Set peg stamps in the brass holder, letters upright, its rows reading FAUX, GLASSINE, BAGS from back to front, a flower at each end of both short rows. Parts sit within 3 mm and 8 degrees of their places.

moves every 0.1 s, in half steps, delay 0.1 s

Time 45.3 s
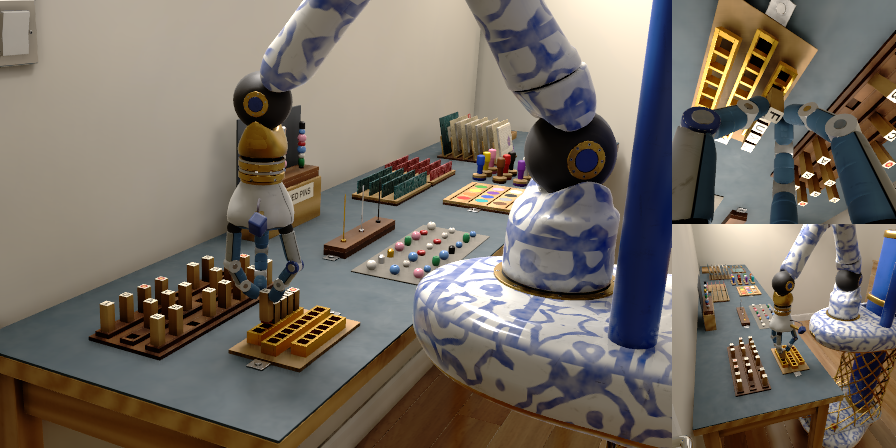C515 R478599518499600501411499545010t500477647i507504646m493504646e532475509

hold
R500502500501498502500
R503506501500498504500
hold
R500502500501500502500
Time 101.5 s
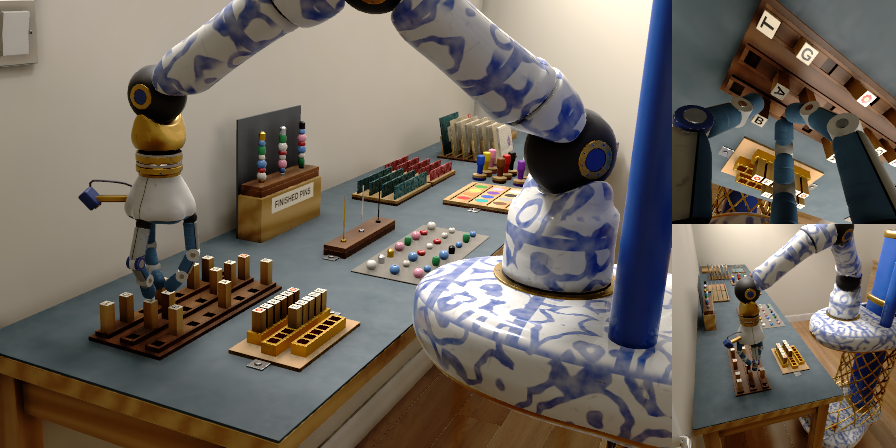C515 R444599520500600500543500590016t500471647i509505646m491505647e510497495

hold
R500498500499500503500
hold
hold
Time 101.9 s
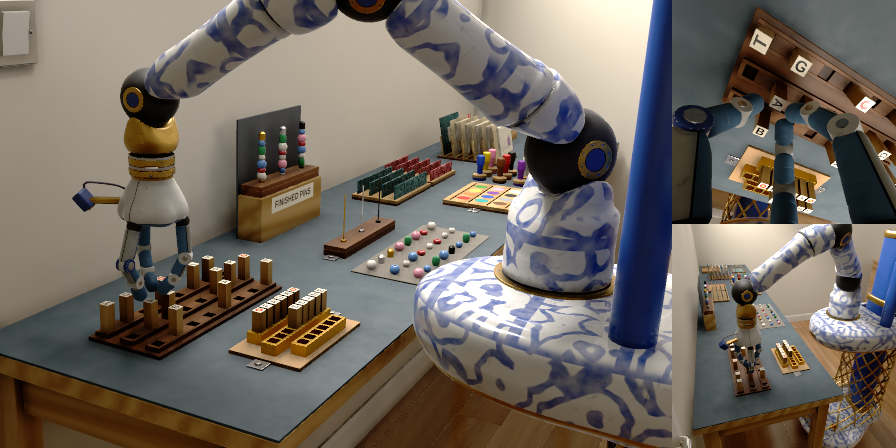C515 R443599520500600500545500589016t500471647i509505646m491505647e510497495

R499510503
R499520507
R498522505
R499518503
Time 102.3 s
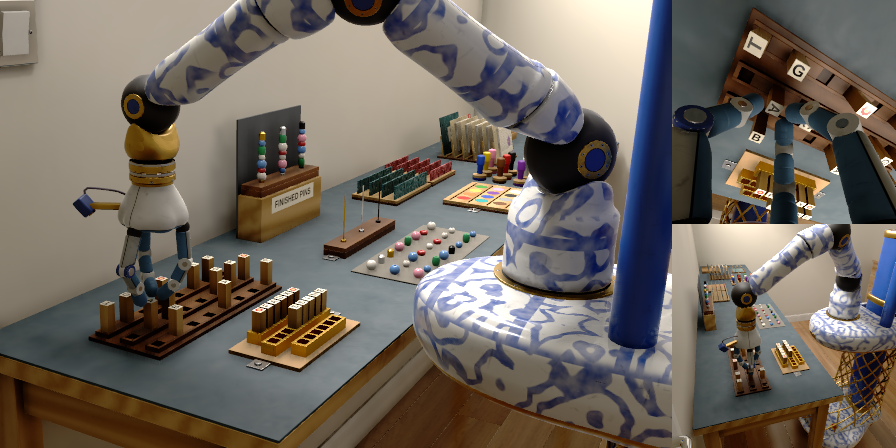C515 R443603521500600500545500589016t500471647i509505646m491505647e508499496

R501510502
hold
hold
hold
R500500500t500501500i498499499m502499499
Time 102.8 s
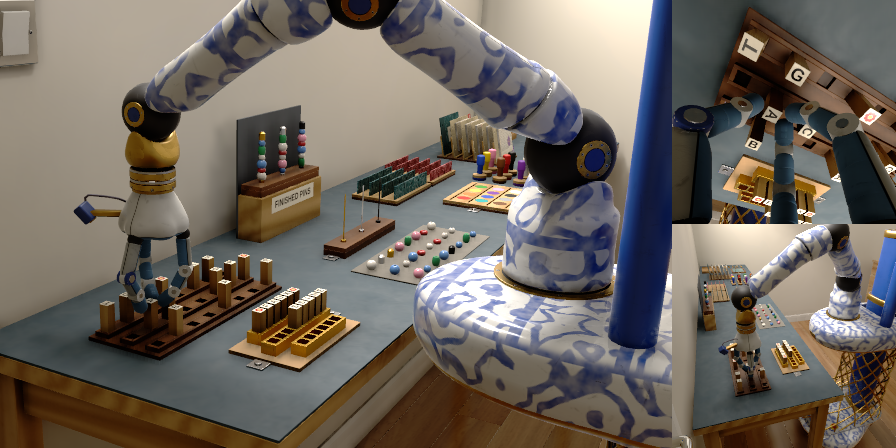C515 R443604521500600500545500589013t500473647i507504646m493504646e508499496

hold
Rt500501500i498499499
Rt500502500i498499499m502499499
hold
Ri498499499m502499499
Rt500502500i498499499m502499499
hold
Rt500502500
Rt500502500i498499499
Rt500503499
Rt500503499
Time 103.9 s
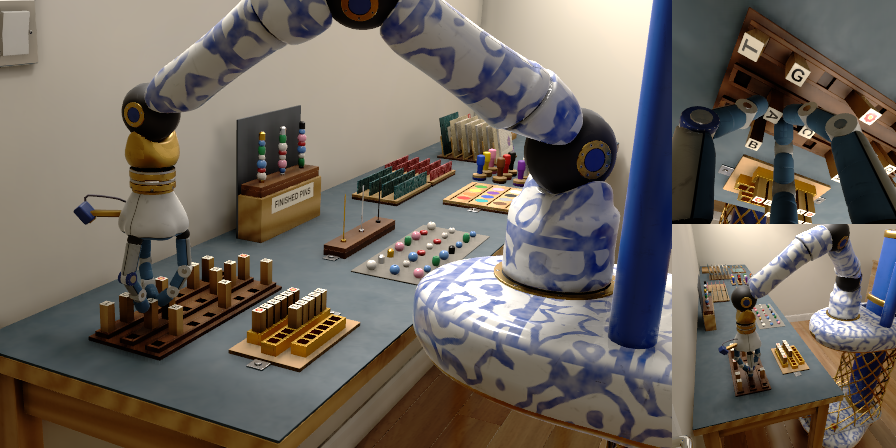C515 R443604521500600500545500589011t500476647i507504646m493504646e508500496

Rt500503499
R500496500t500503499m502499499
R500476500
R500454500500496500500
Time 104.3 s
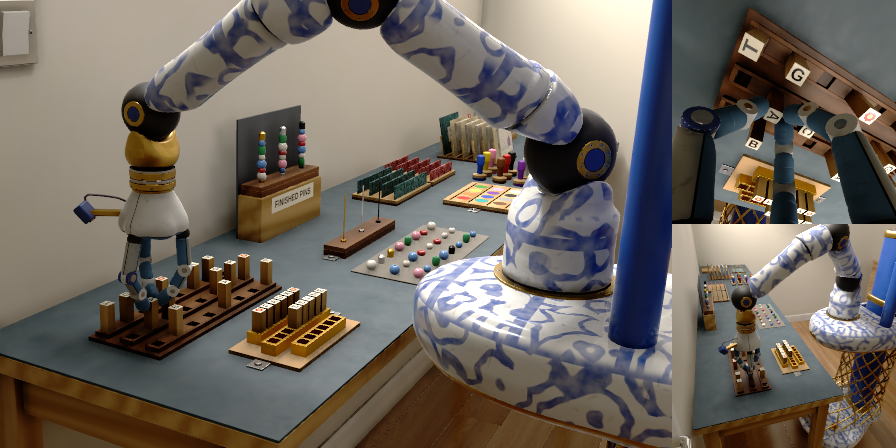C515 R443602521500600500545500589010t500476647i507504646m493504646e509498496

R504438500500482500500
R513432498500466500500
R535448494501448502500e541454502
R557468489503434501500
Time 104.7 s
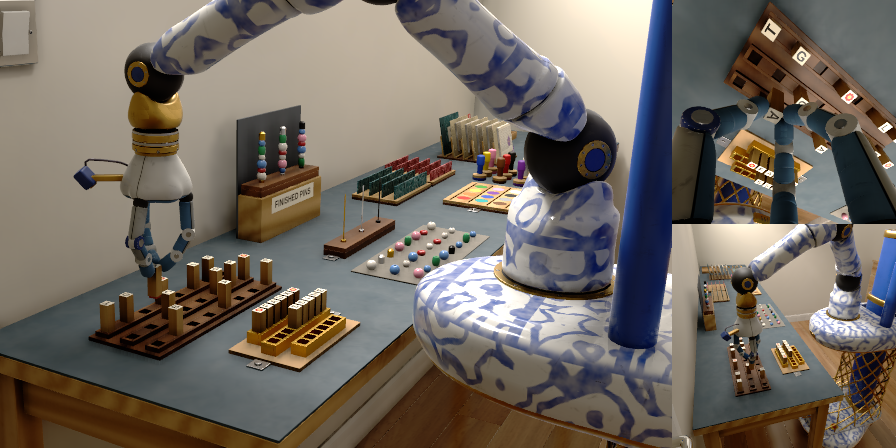C515 R446589520499600500521500598010t500476647i507504646m493504646e516490497

R569484486502430499500
R571494485502428499500
R572500482502426499500
R573500481500428500500
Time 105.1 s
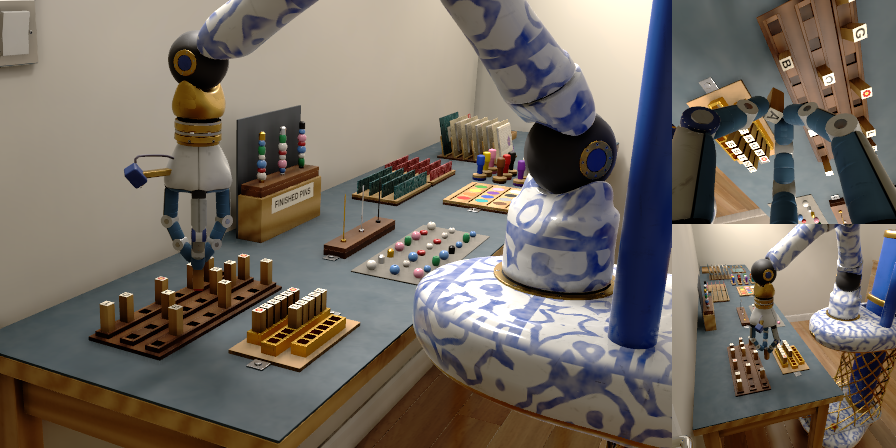C515 R462587517498600501467499594010t500476647i507504646m493504646e528479499

R573500481500428500500
R573500481502428499500
R573502481502432499500
R571508485502440499500
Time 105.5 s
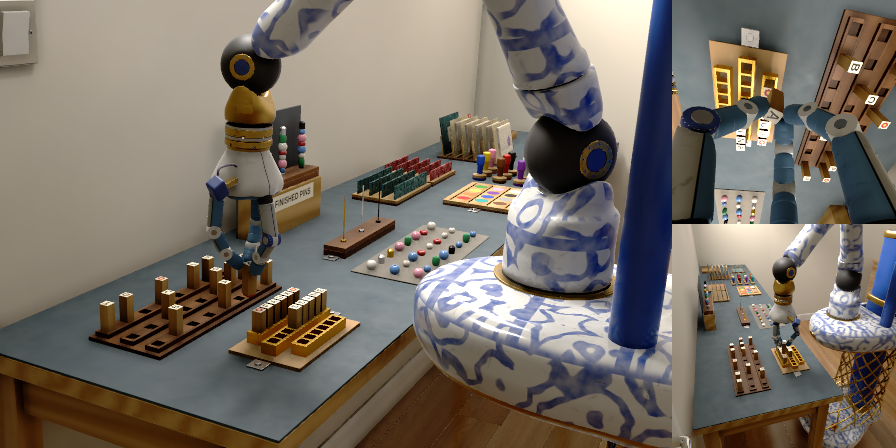C515 R478587512497600501422497563010t500476647i507504646m493504646e540471503

R553528498502458499500
R531548509501476497500
R513550513499490498500
R504538512
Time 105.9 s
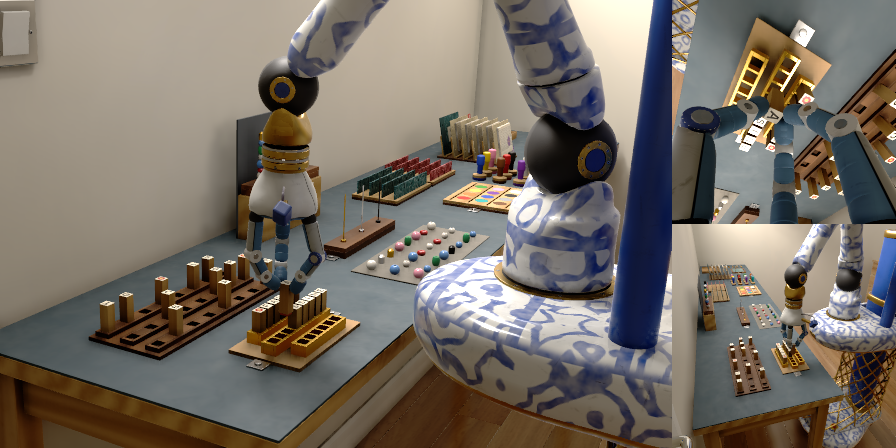C515 R486596513498600501410498544010t500476647i507504646m493504646e540471505

R500520509500500500500
hold
hold
hold
hold
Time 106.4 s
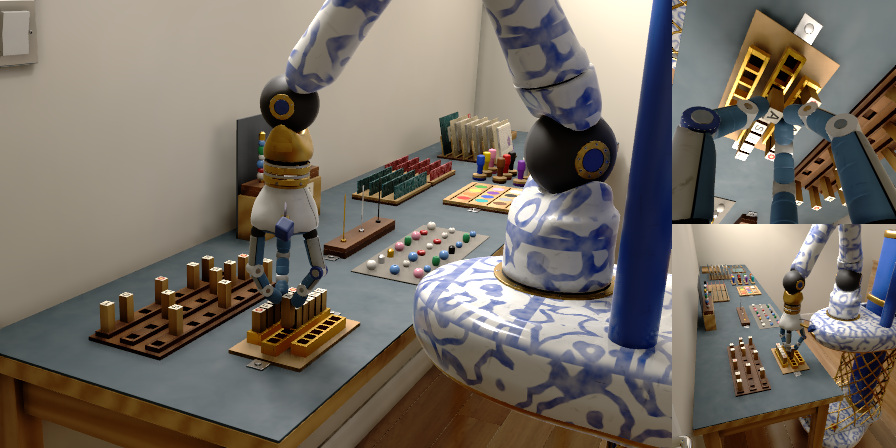C515 R486599514498600501410498544010t500476647i507504646m493504646e538472505

R500502500501500497500
R500504500
R500506500
R500504500
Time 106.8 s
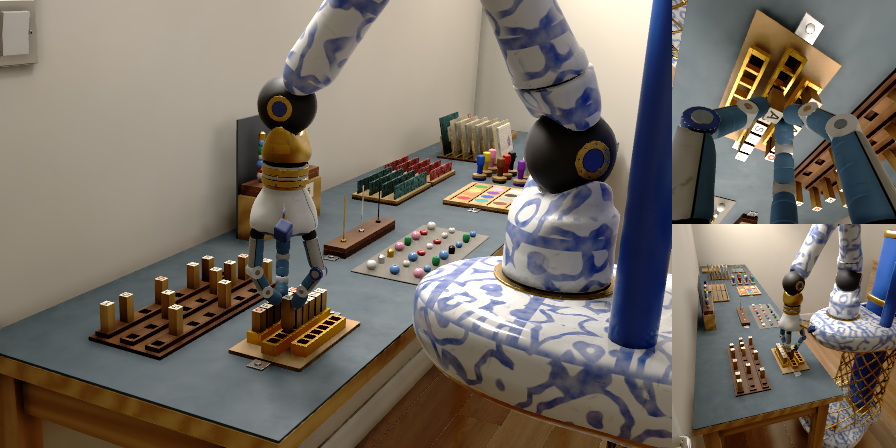C515 R486600514499600501410499544010t500476647i507504646m493504646e536473505

R500504500
R500504500
R500506500
R500506500
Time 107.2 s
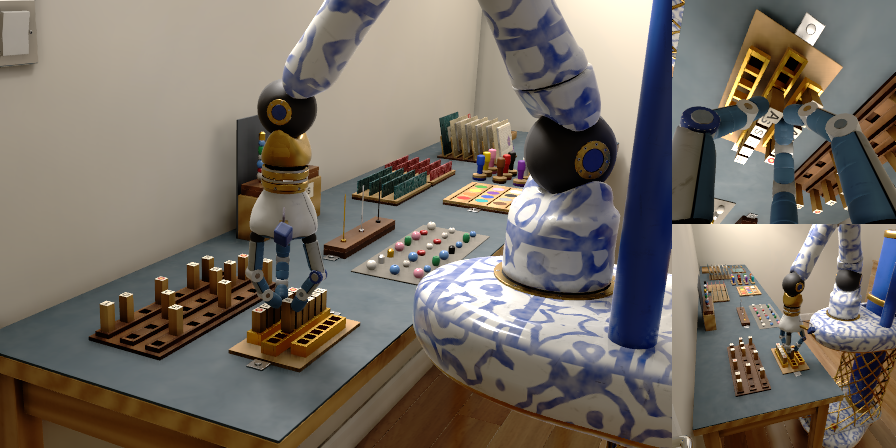C515 R486601514499600501410499544010t500476647i507504646m493504646e536473505

R500508500
R501510502501500502500
R501512502
R502512499502500504500
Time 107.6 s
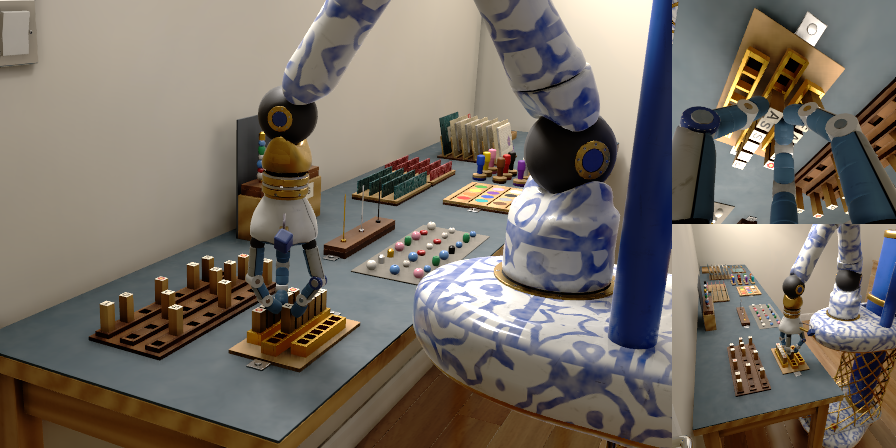C515 R486603514498600501410498544010t500476647i507504646m493504646e534474504

hold
hold
hold
Rt500499500i502501501m498501501
hold
